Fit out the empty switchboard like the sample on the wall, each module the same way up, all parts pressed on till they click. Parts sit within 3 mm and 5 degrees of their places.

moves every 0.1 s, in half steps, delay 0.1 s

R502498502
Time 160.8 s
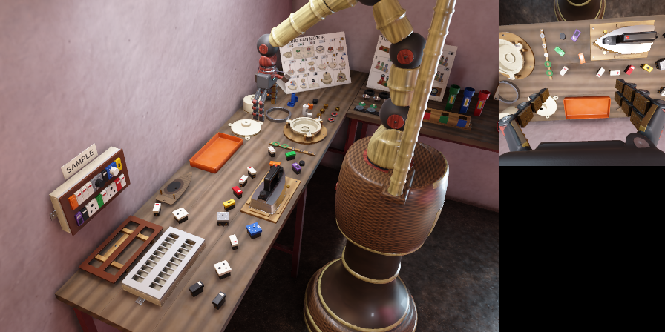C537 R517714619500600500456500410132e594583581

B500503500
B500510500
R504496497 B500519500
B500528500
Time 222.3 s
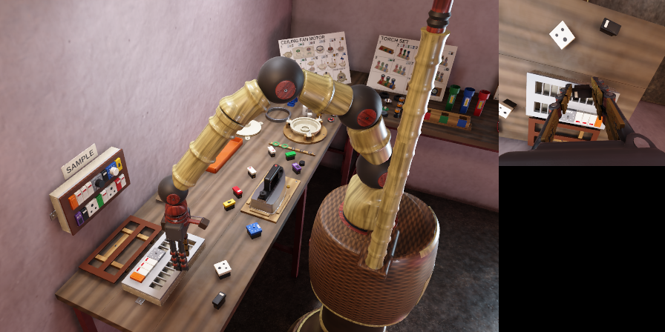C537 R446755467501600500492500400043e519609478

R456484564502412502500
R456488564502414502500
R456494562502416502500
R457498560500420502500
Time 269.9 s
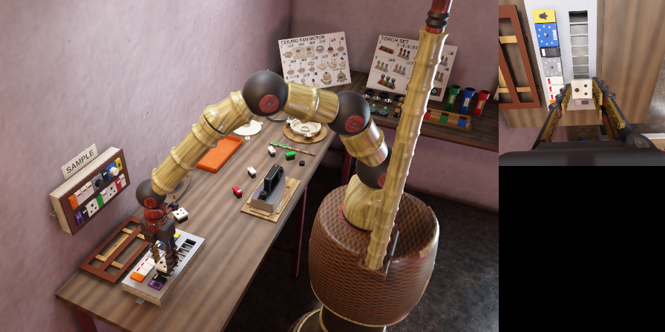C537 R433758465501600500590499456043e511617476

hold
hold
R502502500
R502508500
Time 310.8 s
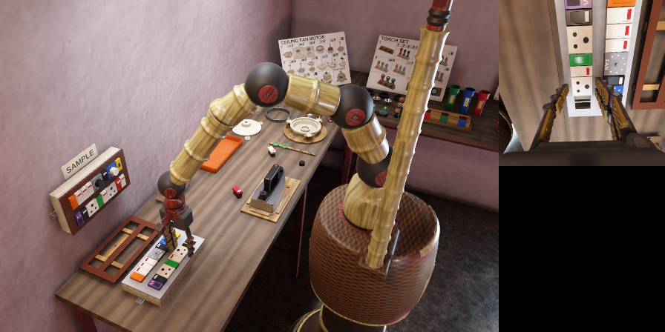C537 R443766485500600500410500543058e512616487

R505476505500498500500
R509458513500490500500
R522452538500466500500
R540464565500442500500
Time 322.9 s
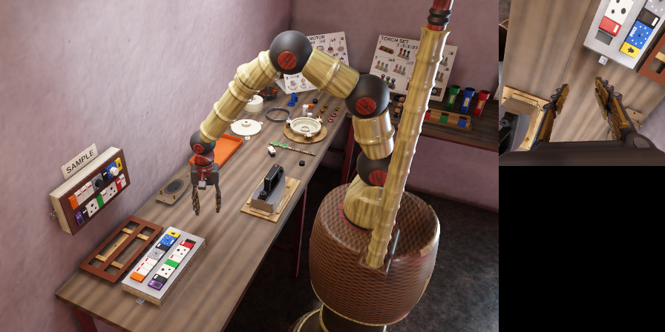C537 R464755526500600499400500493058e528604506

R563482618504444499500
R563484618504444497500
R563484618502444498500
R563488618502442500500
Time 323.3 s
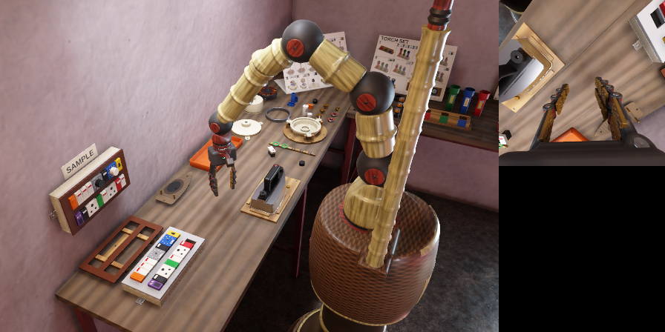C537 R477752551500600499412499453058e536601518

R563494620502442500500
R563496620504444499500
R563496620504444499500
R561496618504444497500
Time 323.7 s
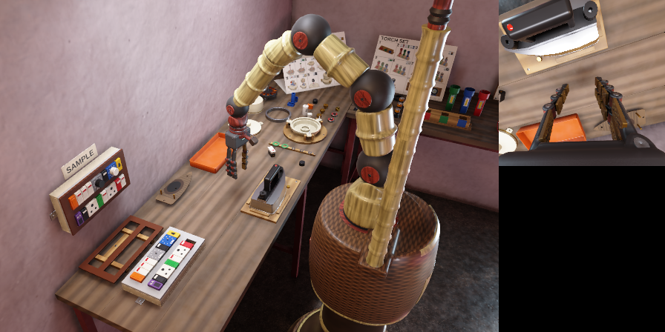C537 R490751576499600499439499421058e543601530

R561498618502444498500
R563498618502442500500
R563498618504442499500
R562500616504444499500
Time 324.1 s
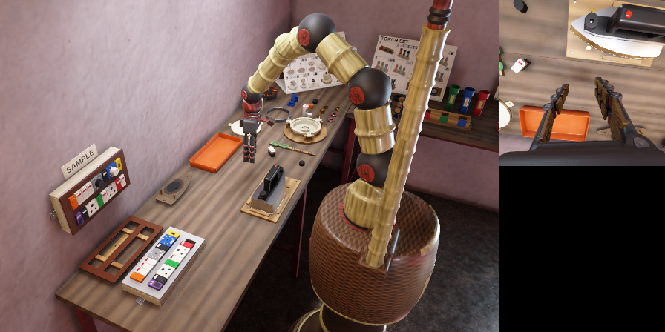C537 R504751602499600499477499403058e549605543

R560504616504444499500
R558508613504446499500
R554514603502450498500
R545524583502460498500
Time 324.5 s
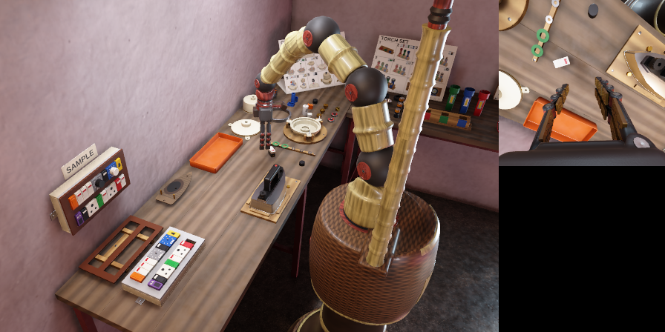C537 R518754629499600499522499402058e556614560

R533530561504470499500
R517530531504482499500
R504524509
hold
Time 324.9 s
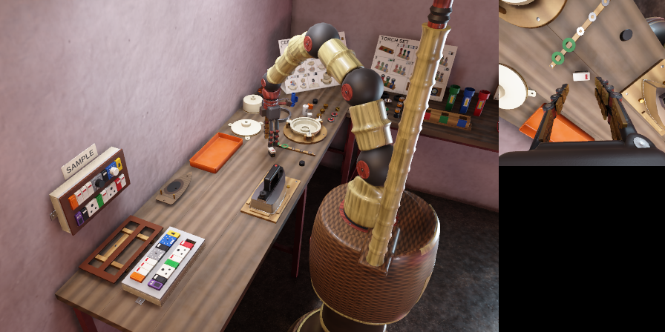C537 R523760638500600499536499407058e557619566

R499502496
R500496498
hold
hold
hold
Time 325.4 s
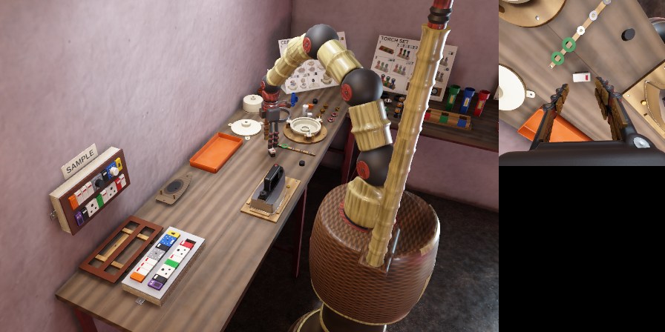C537 R522761638500600500536500407058e557620566

R499496496
hold
R499496496
hold
hold
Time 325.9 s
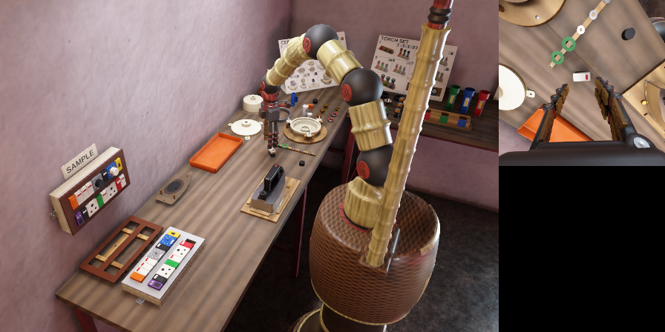C537 R522761638500600500536500407058e557620566

hold
R502518498
R501540496500498500500
R501546496
R502532498500498500475
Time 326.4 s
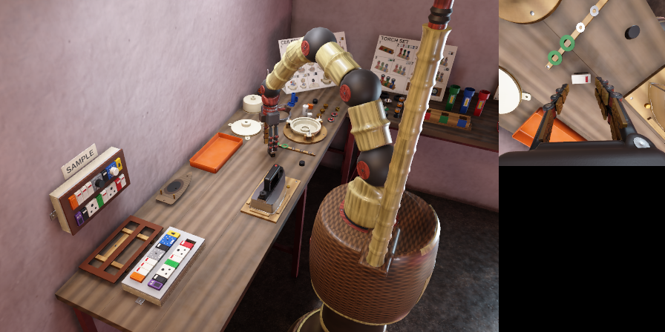C537 R522768638500600500536500407058e555625569

R501516496
R501504496502500502500
R502498498
hold
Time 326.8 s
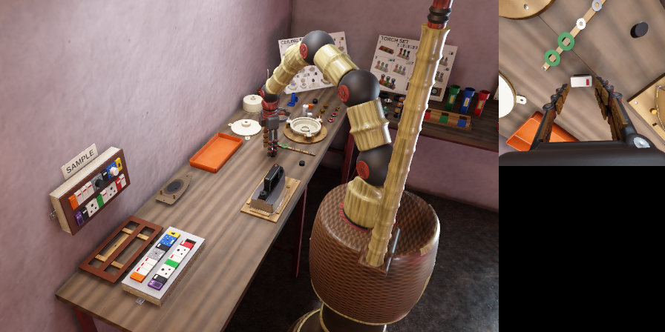C537 R522771637500600500537500407054e555626569

hold
R500496498
hold
hold
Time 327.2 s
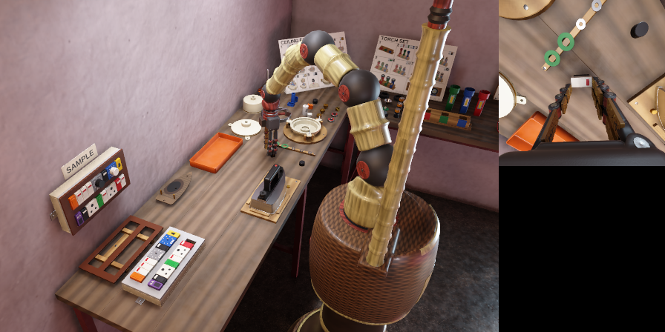C537 R522771637500600500537500407044e555626569

hold
R501472496500502500500
R498444488500504500500
R482416463500516500500
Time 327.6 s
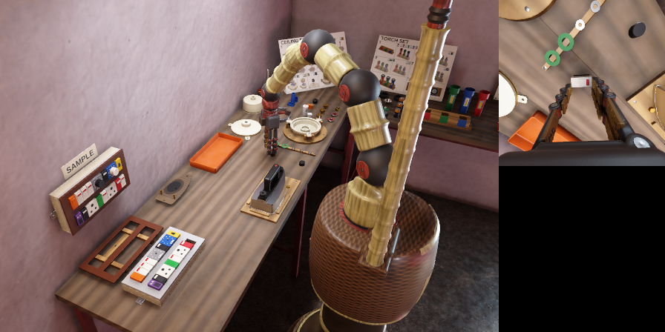C537 R522768637500600500536501407043e555625569

R468408433500532500500
R456410413500542500500
R449426400498548500500
R445450391496552501500
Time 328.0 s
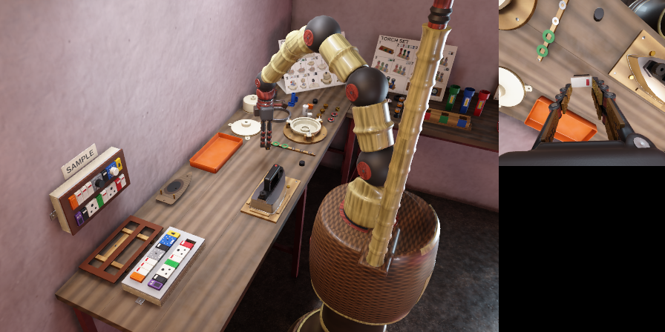C537 R513748620500600502507502400043e555607552

R444470385496556501500
R441486381496558501500
R439496382498560500500
R439500380498560500500
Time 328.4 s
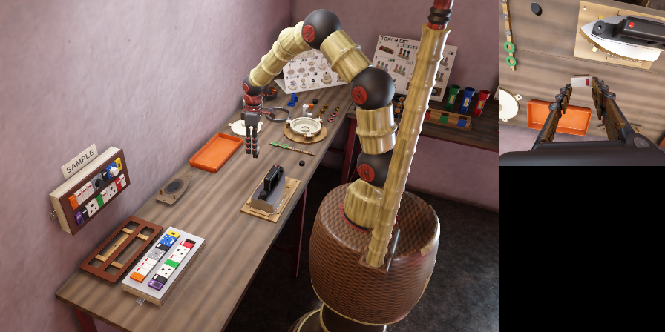C537 R502744599500600501471501404043e552602541

R440498377498558500500
R441498379498558500500
R439498380498560502500
R439500380496560503500
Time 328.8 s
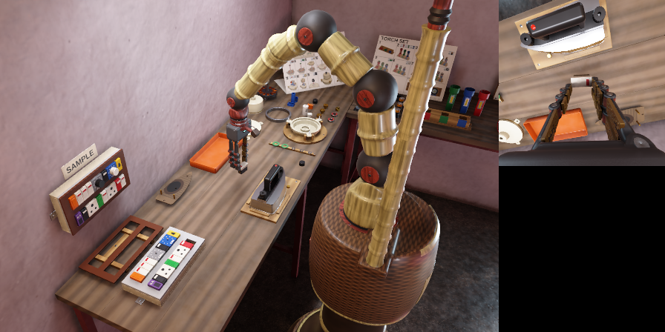C537 R489744574501600501433501426043e546598529

R441502381496558503500
R439508382498558502500
R439512382498560500500
R439518382496560501500
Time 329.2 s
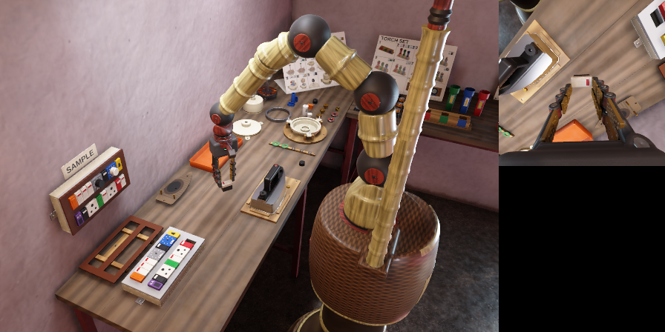C537 R475745548500600501408501461043e540598517

R440518384496558503500
R441520383498558502500
R442518385498558502500
R443518389498556502500
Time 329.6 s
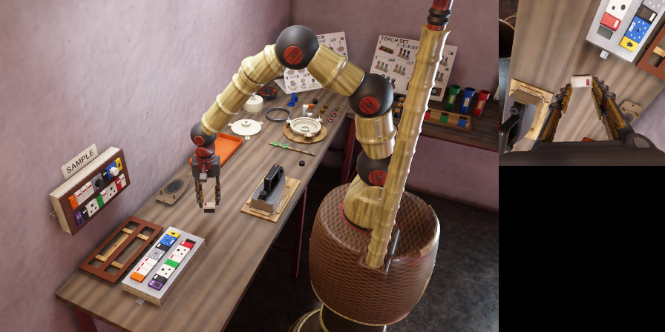C537 R462750523501600501400501504043e532601506

R446518397496552503500
R458522415496544503500
R469526437498534502500
R482526463498520500500
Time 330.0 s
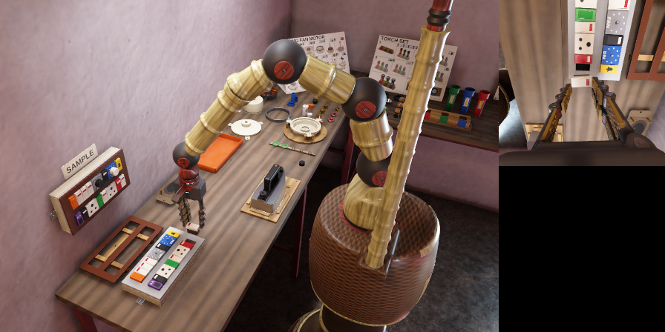C537 R451754503500600501408500538043e523606496

R495524485
R502514498
hold
hold
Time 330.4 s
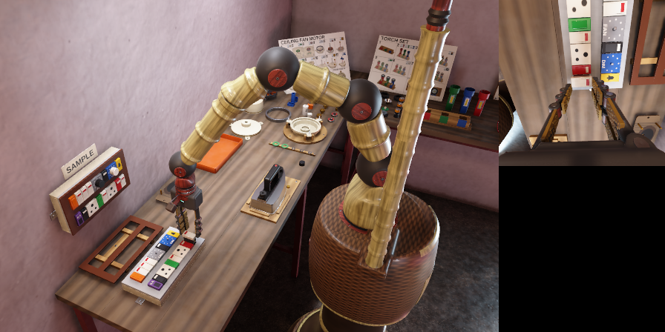C537 R450759500500600500410500543043e519610494

hold
hold
hold
R503496504
hold
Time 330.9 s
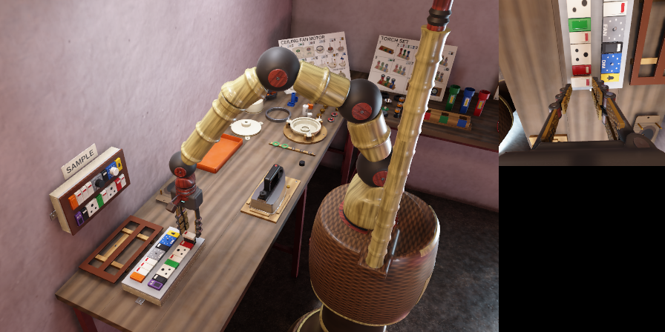C537 R450759500500600500410500543043e519610494

R503496504
hold
hold
hold
R504502499
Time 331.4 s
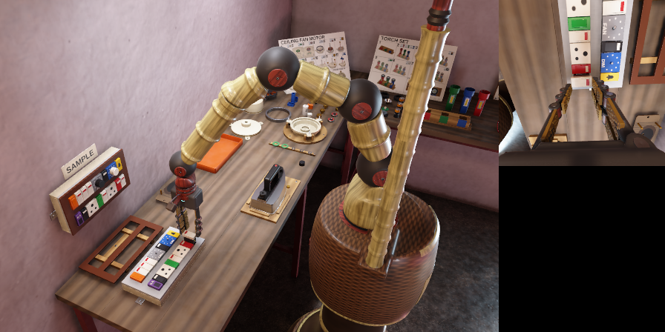C537 R450759500500600500410500543043e519610495

R504506499
R502510502
R500512502
R502514502
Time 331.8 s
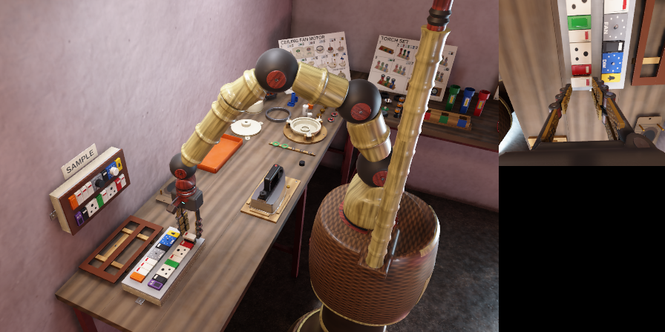C537 R450761500501600500410500543043e519611495

R504512499
R504506499
hold
R504506499500500500500
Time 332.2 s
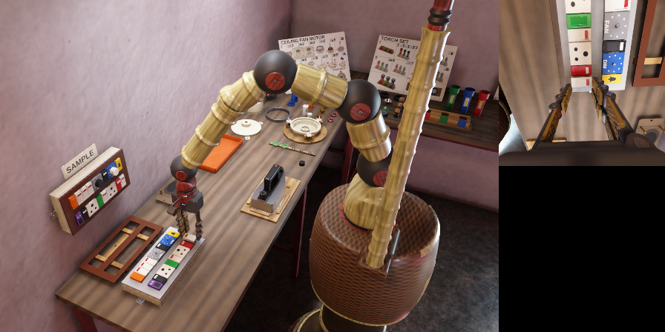C537 R450763500500600500410500543043e518612495

hold
hold
R502508502
R502514502
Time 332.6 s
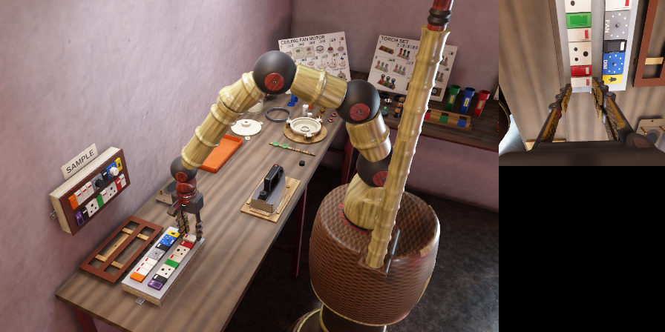C537 R450764500500600500410500544043e517612495

R504518499
R504522499
R502528500
R502532500
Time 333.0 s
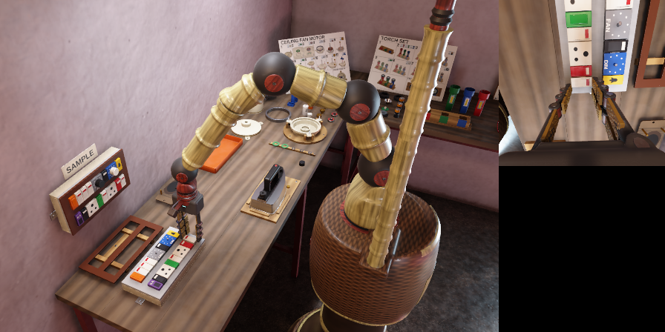C537 R450766500500600500410500543043e516614495

R502530500
R504526499
R504528499
hold
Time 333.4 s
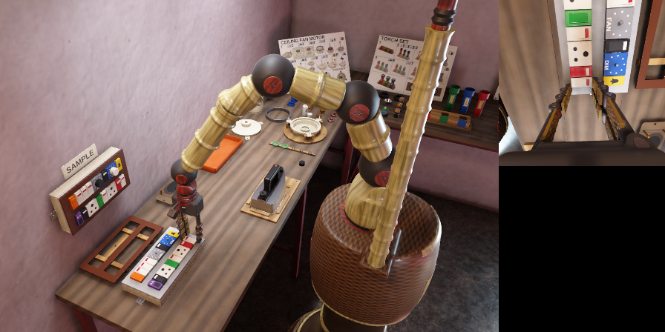C537 R450766500500600500410500543043e515615495

hold
R504514499
R504502499
R504498499
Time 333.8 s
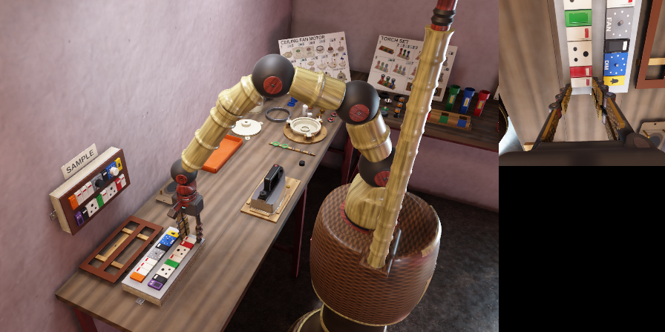C537 R450766500500600500410500543043e515615495

R504494499
hold
hold
hold
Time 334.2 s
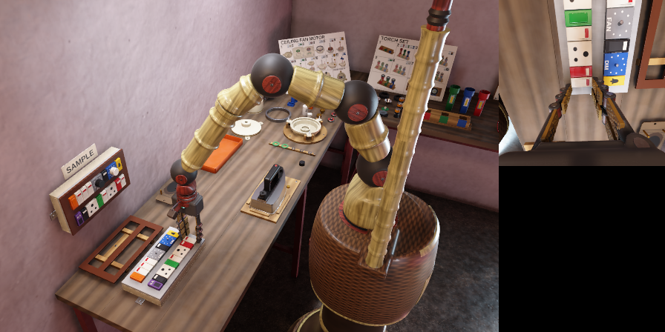C537 R450766500500600500410500544043e516614495

R504496499500500500515
hold
hold
hold
hold
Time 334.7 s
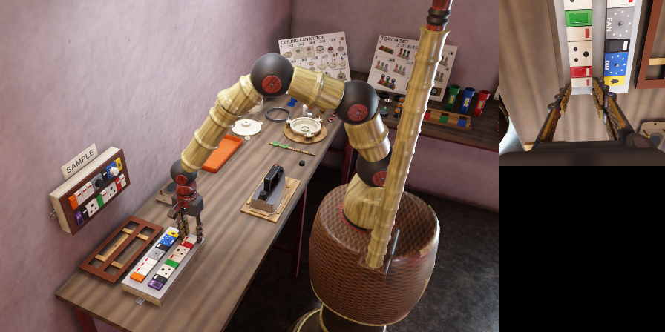C537 R450766500500600500410500544048e516614495

hold
hold
hold
R498480500
R489462498
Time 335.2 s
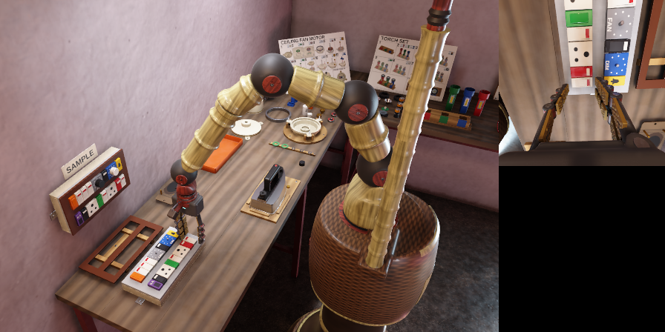C537 R450766500500600500410500544058e516614495

R455456489
R420468480500500500540
R394484471
R383494469
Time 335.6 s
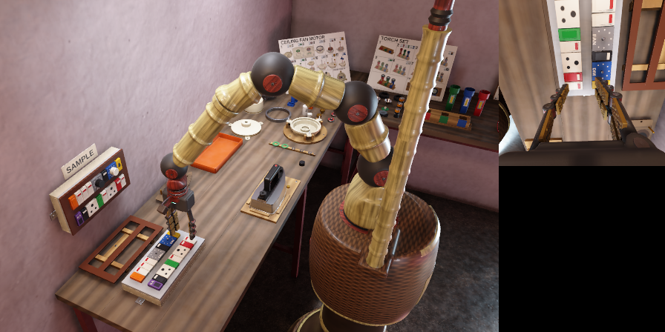C537 R440759497500600500410500544058e514614493

R381494467
R381494469
R383494469
R390498469
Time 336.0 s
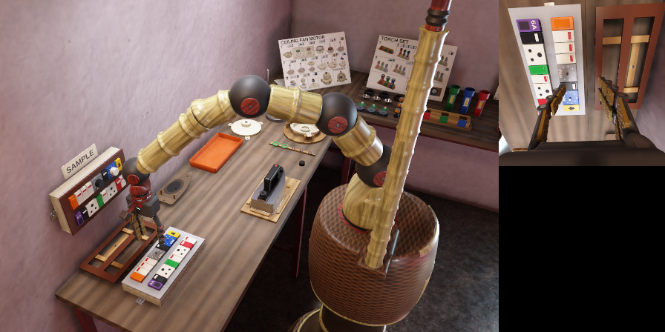C537 R414759490501600500410501544076e501628490

R407508476
R431520481
R463524491
R489520498
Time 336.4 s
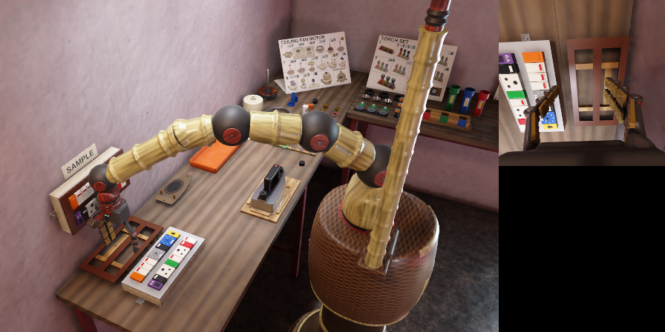C537 R393762485502600500410501544098e490648487

R502510502
hold
R504496501
hold
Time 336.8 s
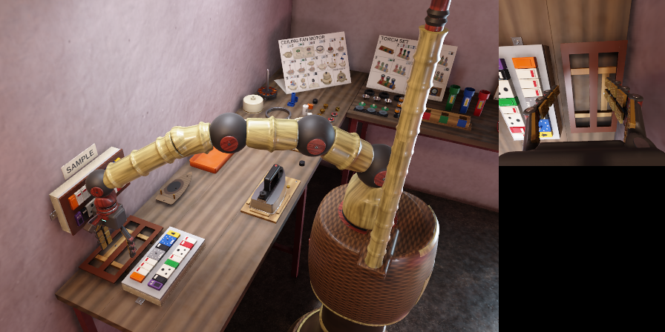C537 R391765484500600500410500543098e488651486

hold
hold
hold
R506494501
hold
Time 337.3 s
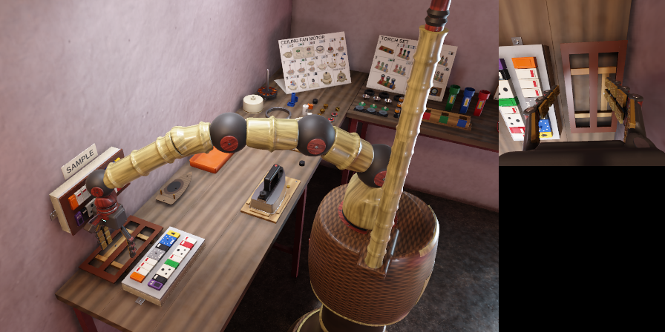C537 R391765484500600500410500543098e488651486

hold
hold
R504520499
R504540499
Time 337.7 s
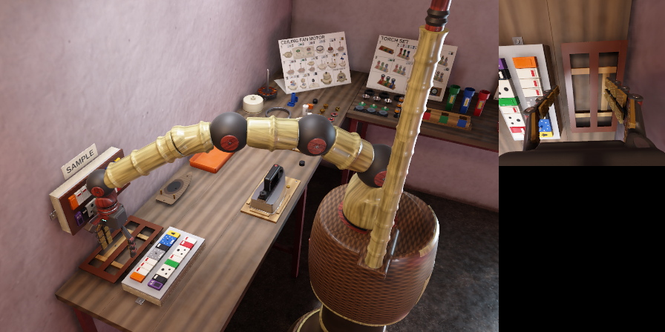C537 R391765484500600500410500544098e489651486

R504546499
R502532500
R504516499
R506504501
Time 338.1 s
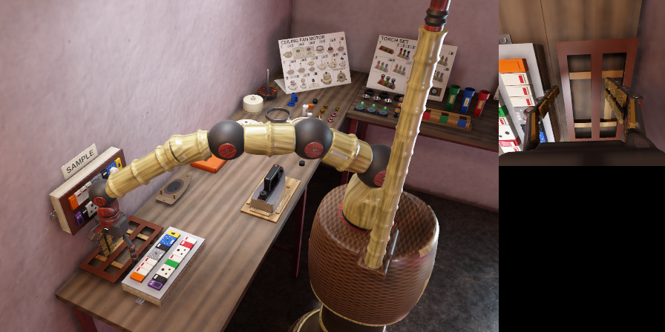C537 R392775484501600500410501543098e487657486

R504498501
hold
R502496500500500502474
hold
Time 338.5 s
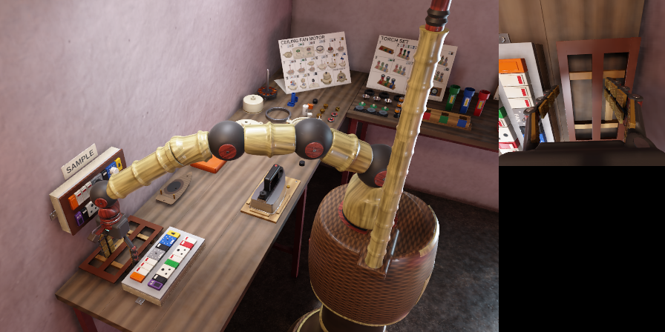C537 R392775484500600500410500544098e487657486

R504494501500500500500
hold
R502496502
hold
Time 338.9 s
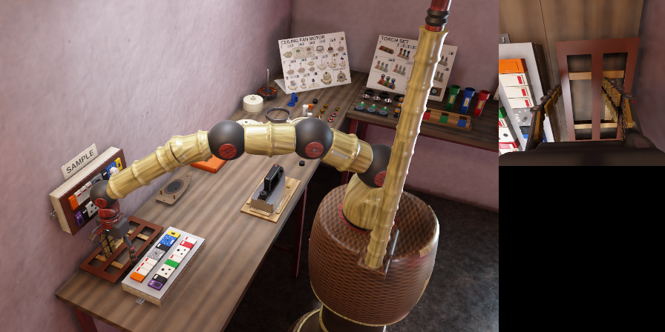C537 R392775484500600500410500544086e487657486

hold
hold
hold
hold
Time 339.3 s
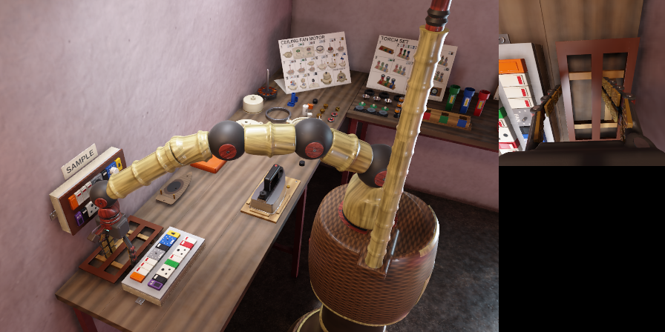C537 R392775484500600500410500544086e487657486

hold
hold
R506478501
R508458500
